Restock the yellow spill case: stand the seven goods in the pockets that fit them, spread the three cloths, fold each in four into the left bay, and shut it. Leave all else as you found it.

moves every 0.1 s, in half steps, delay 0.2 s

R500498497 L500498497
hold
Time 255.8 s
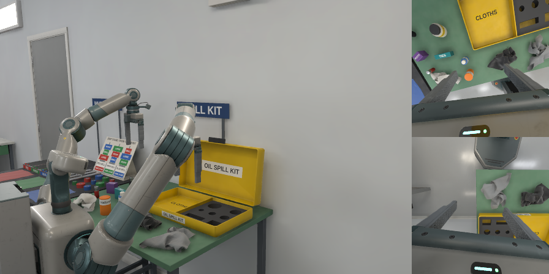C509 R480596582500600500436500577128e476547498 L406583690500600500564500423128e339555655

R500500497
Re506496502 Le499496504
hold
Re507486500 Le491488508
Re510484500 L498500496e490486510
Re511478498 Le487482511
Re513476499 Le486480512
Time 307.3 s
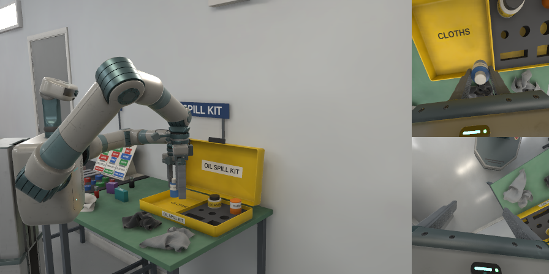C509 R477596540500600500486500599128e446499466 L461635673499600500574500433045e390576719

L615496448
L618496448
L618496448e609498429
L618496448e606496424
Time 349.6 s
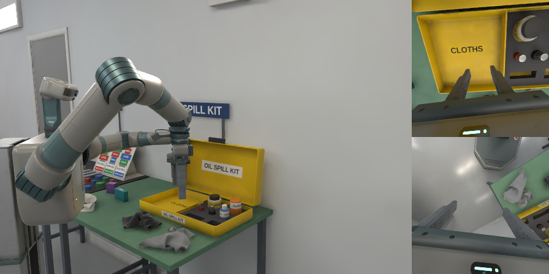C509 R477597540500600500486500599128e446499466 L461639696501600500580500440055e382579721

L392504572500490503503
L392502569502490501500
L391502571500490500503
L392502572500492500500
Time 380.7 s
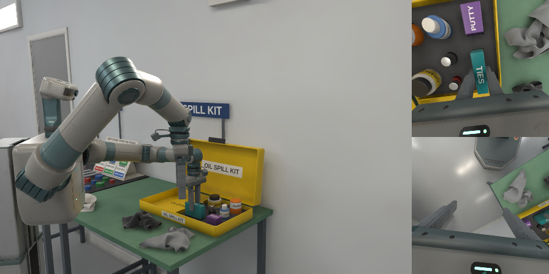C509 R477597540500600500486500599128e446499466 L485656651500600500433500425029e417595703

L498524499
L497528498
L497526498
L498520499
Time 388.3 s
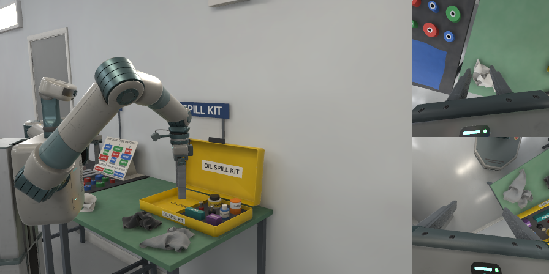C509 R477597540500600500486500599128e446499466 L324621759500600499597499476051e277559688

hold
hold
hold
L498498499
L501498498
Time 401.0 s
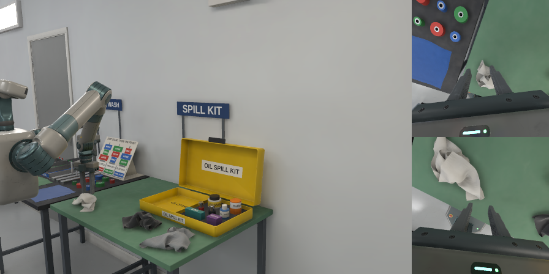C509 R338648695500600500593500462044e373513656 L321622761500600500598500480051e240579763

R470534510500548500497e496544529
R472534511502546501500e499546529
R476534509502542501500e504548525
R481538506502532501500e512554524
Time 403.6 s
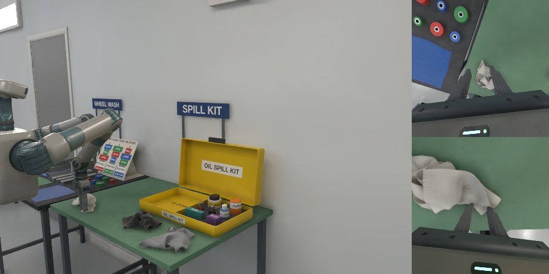C509 R329673699500600500562500422037e380545668 L321622761500600500598500480051e240579763

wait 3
R498494496e506508499
R498490493500498500497e514508495
R497490490500496500496e519516494
R498492489500494500500e526520492
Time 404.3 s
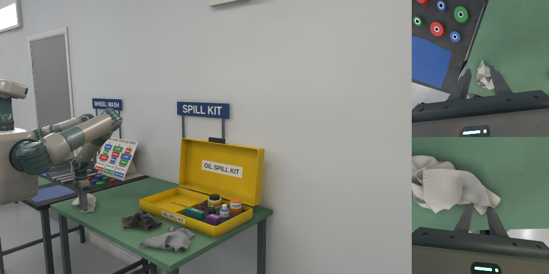C509 R329673699500600500562500422037e381545668 L321622761500600500598500480051e240579763

R497494490500494500500e525524493
R500498490500492500500e522524494
R500500490500492500500e515520496
R500502490500492500500e512514497
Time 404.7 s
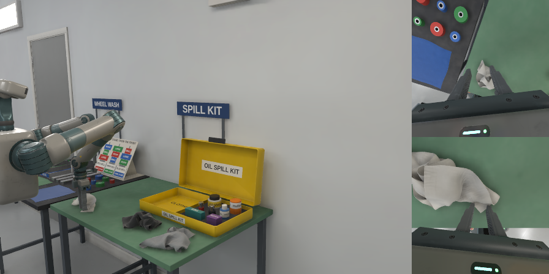C509 R329671698500600500564500424033e384547667 L321621761500600500598500480051e240579763

R500506493
R501508496
R500512497
R500510497
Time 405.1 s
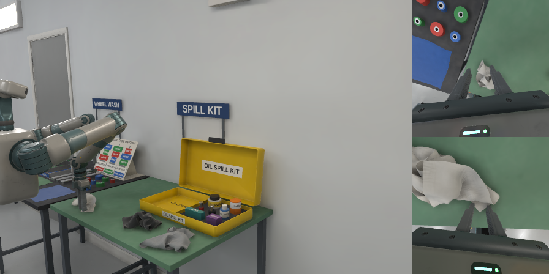C509 R329672697500600500567500426033e386549666 L321621761500600500598500480051e240579763

R500508497
hold
hold
R500502497500498500492
hold
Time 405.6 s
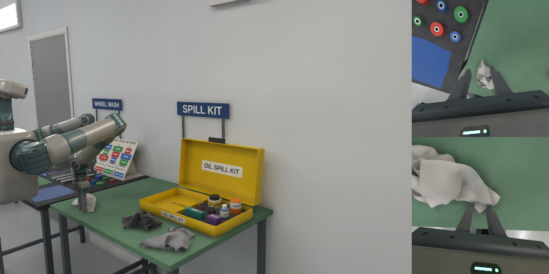C509 R329674697500600500568500426033e386551667 L321621761500600500598500480051e240579763

hold
hold
R501502496500500500494
hold
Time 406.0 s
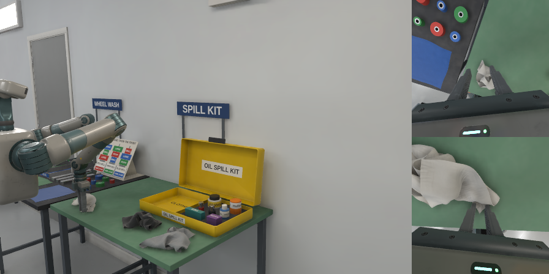C509 R329674697500600500568500427025e386551667 L321622761500600500598500480051e240579763

R501502496500500500494
hold
R500502497500500500494
R500502497500500500494
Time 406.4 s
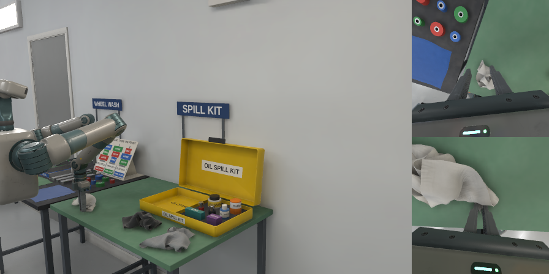C509 R329674697500600500568500427013e386551667 L321622761500600500598500480051e240579763

R500502497500500500495
hold
hold
hold
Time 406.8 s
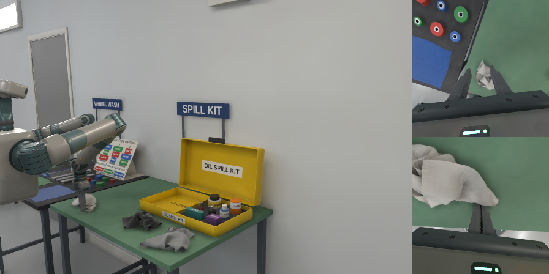C509 R329674697500600500568500427002e386551667 L321622761500600500598500480051e240579763

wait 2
R501498496500498500500
R500494493500494500500
R501486488502486501500
R500478483502478501500 L501498496e497490500
R503476480500470500500 L502500491e494484501
R505478476500462500500 L501504488500498500500e494482501
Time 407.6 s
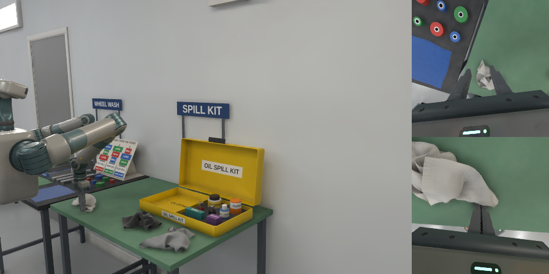C509 R329673696500600500571500430002e386550667 L321622761500600500598500480051e240579763

R509482474500458500500 L501506486e494486501
R511484476500454500500 L501506486500496500500e497488500
R512486474500454500500 L502506484e497488500
R512486474500454500500 L502508484e497488500
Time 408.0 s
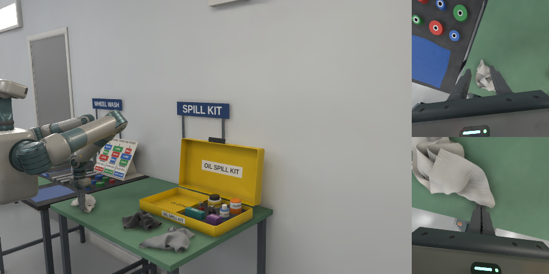C509 R330669693500600500584500446002e388547665 L321623760500600500598500480051e239576763

R513488472500454500500 L502508484500498500500
R512488474500454500500 L502508484
R512488474500454500500 L502506484500498500500
R512486474500454500500 L502506484500498500500
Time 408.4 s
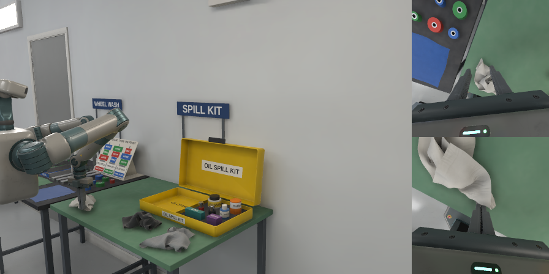C509 R332667689500600500596500470002e390545663 L321624758500600500598500482051e239574763

R512486474500454500500 L502508484500496500500
R512488474498454499500 L502508484
R515490476498454499500e512488487 L501508481500496500500
R518492479500454500500e513488485 L501510478
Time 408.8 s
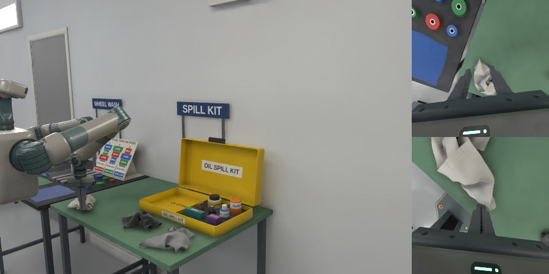C509 R334665685500600500600500496002e393543660 L322626756500600500599500484051e239575763

R523494485500454500500 L502512474500496500500
R527496487500454500500 L501512471500494500500
R530498490500454500500 L504514468500494500500
R532498491500452500500 L502514467500494500500
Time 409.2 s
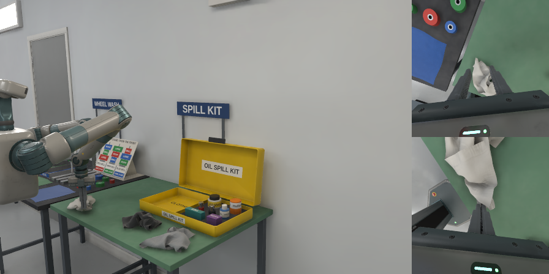C509 R337664682500600500597500522002e394540658 L322628753500600500599500486051e239576763

R532498491500452500500 L502514467500494500500
R533498492500454500500e519496481 L502514467500494500500
R532498491500454500500 L502514467500494500500
R532498491500454500500 L502514467500494500500
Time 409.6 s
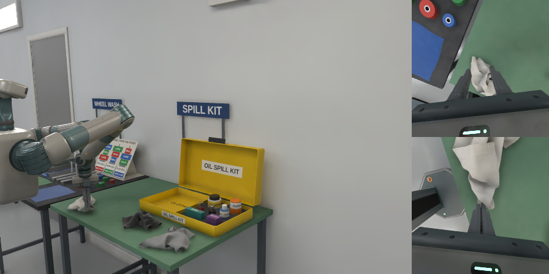C509 R342664681500600500588500548002e398540654 L322630748500600500599500489051e240578763

R530498493500454500500e533512475 L502514467500494500500
R530500493500454500500e540524472 L504514468500494500500
R530500493500454500500e541526471 L503516470
R530500493501456498500 L503514470500496500500
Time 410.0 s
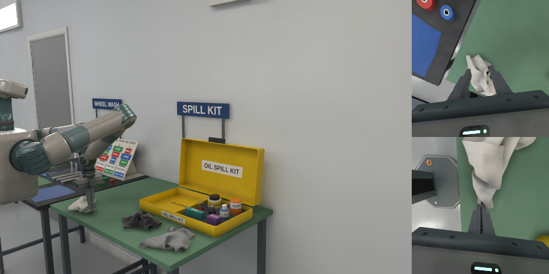C509 R347664680500600500572500569002e402539651 L323633743500600500600500493051e241579763

R528498493501460498500 L500512473500496500500
R523498492501468498500 L501510476500494500500
R516498495500476500500 L500506483
R511498496500484500500 L501504486
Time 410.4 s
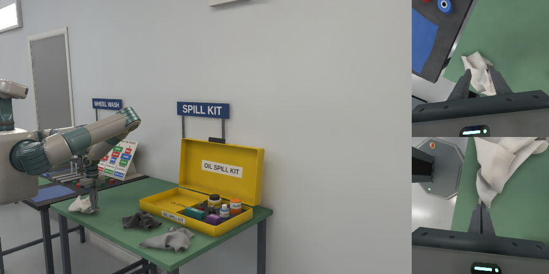C509 R352664679500600500554500584002e407542647 L323636738500600500600500495051e243581763

hold
hold
R501498498500498500500
hold
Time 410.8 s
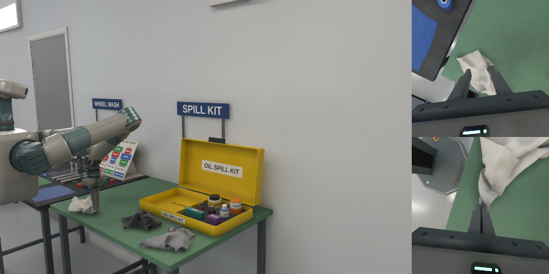C509 R353664679500600500546500589002e409542645 L323637737500600500600500497051e244582763

hold
hold
R500496497 L500498497500502497500
R501490498 L501496498500506497500
R500480500 L501494498500512493500
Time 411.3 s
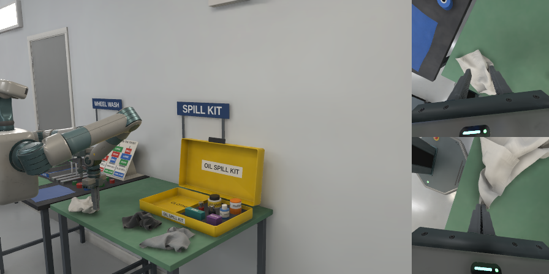C509 R354664679500600500545500589002e409542645 L323637737500600500600500497051e244582763

R502470501 L501492498500518490500
R502458504 L501490498498524486500
R504450505e500464483 L501490498496530482500e458500499
R504442508e500460480 L501488498495536479500
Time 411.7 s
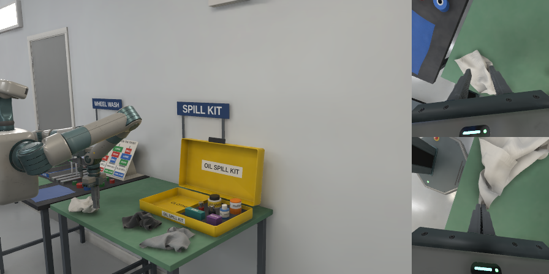C509 R354662680500600500545500589002e409540644 L323636737503600500600497491051e241582763

R506440509e497460480 L501488498497538478500
R504438511 L501486498497538478500
R506438509 L501486498497538478500
R506438509 L501486498497538478500
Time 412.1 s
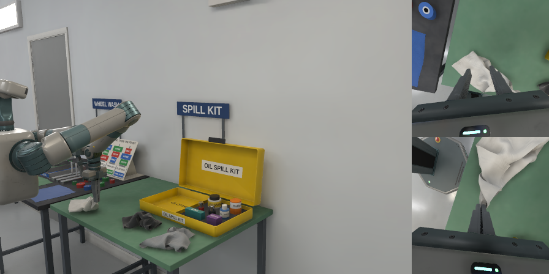C509 R354653681500600500545500589002e408534641 L323635737513599496595486473051e234582763

R504438508 L502486497498538476500
R504438508 L502486497498538476500
R504436508 L501486496497538478500
R504438508e498470479 L500486497497538478500
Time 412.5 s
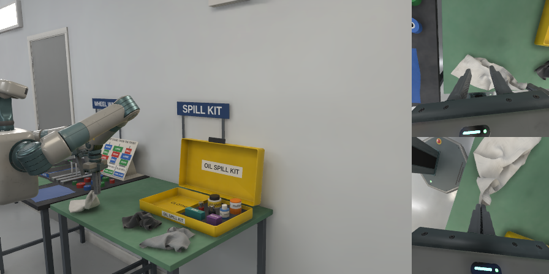C509 R355643683500600500545500589002e409528637 L323633737524596489585474454051e226583762

R506436509e497470480 L500486497497538478500
R506438509e497472480 L500484497497538478500
R503436510e497474480 L500484497497538478500
R504438508e497476480 L501484496497538478500
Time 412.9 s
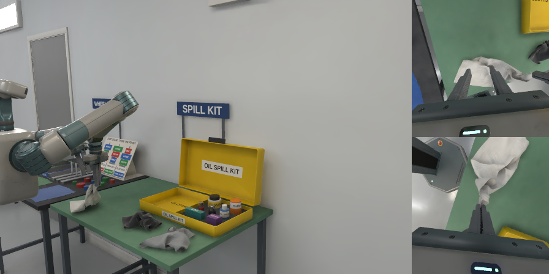C509 R356633685500600500545500589002e408522633 L324631737534592481568462437051e218585760

R504438508 L499484494498538476500
R506438509 L498486496498538476500
R506438509 L498486496499536474500
R506438509 L501490496500534473500
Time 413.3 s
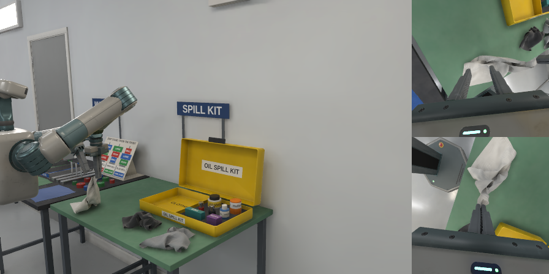C509 R357623687500600500545500589002e407518630 L323629737540587471548454425051e213586759

R505440506 L502490494504530471500
R506440505 L503494492507526468500
R506440505e493478485 L505494494509522464503
R508440506 L505496494508522462500
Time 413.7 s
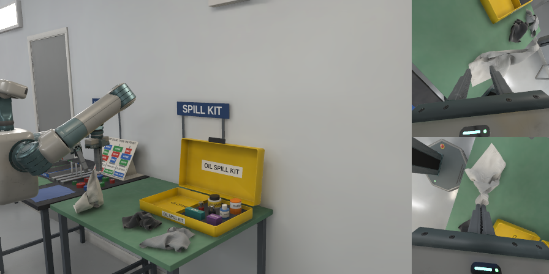C509 R358613689500600500545500589002e407514627 L323627737546581462524448418051e209588757

R508440506 L505496494508520462500
R508442506 L506496492510520460500
R508442506 L504496491510520460500
R508442506 L504496491510520460500
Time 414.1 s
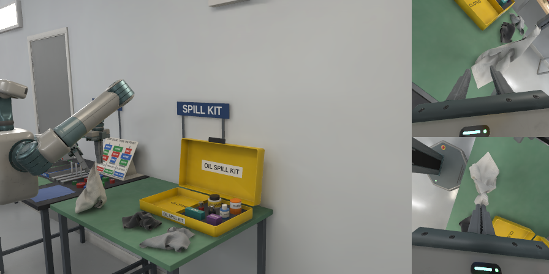C509 R359603690500600500545500589002e406510624 L324626736557572459502449414054e202591754

R508440506 L503496492508520462500
R509440504e490482490 L503494492508520462500
R506440505e489482492 L503494492508520462503
R508442503e489482492 L503494492510520460500
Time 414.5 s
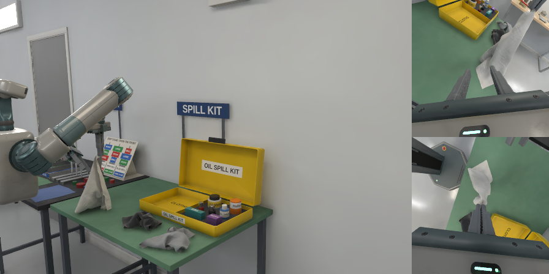C509 R360594692500600500545500589002e405508622 L325626735566560455481455413054e196594751

R506442505e489484494 L502494491510520460500
R508442506 L502494491510520460500
R508442506 L503494490510520463500
R508440506 L502494491508520462500e504536491
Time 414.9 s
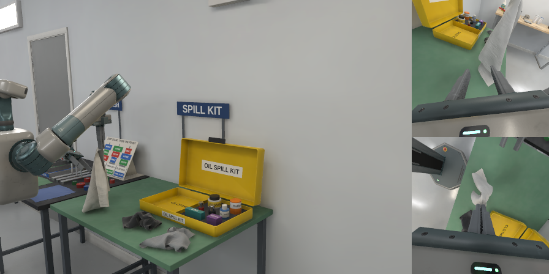C509 R361584693500600500545500589002e403504620 L325625734573546449462466414057e194598748

R508440506 L501494488508520462503
R508442503 L500494490508520462500
R508444503 L498494489510520463500
R508450503 L499496492509518467500
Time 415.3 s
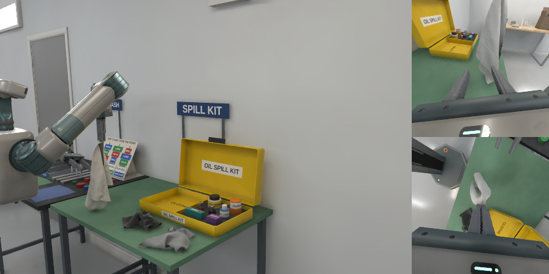C509 R363575695500600500545500589002e402502619 L325625733575533443446480418060e193603746

R505458504 L499496492507514473500
R504470501 L500496493504510481500
R503480500 L500496493502506487500
R502488497 L499498494502504491500
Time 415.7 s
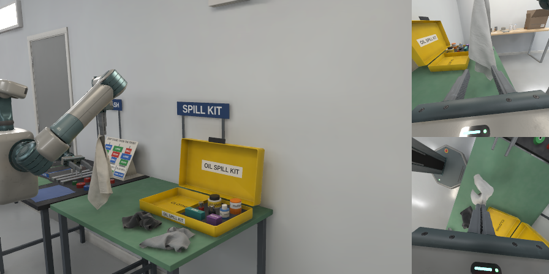C509 R364567696500600500545500589002e400500618 L325624732574521436436495424060e195610745

hold
R500496497
hold
hold
